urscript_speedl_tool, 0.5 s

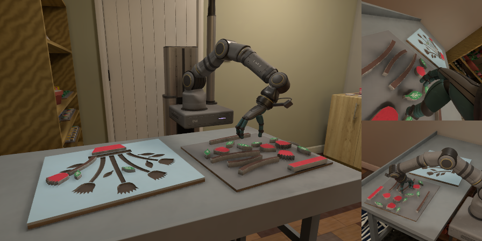R 257 261 805, 0 100 0, -99 0 -17, 60, tips 12 3 104, 18 76 105, 3 76 105. Base. Camera 329, 0 24 97, 100 2 0

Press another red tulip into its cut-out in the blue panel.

speedl(in_tool([-0.001, -0.197, 0.035, 0.00, 0.00, -0.26]), a=5)
rq_move(64)
set_thumb([0.000, 0.000, 0.000])
set_index([0.000, 0.000, 0.000])
set_middle([0.000, 0.000, 0.000])
set_base([0.000, 0.000, 0.000])
